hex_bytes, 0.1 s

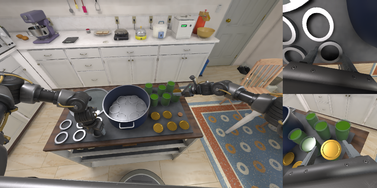R 280 563 553, -57 63 53, 68 0 74, 81. L -280 653 271, 0 100 -1, 98 0 -19, 72. Camera 684, 0 73 68, 100 0 0

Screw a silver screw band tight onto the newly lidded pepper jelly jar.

7C28028308018BF80244680881074D80180C83A6E7
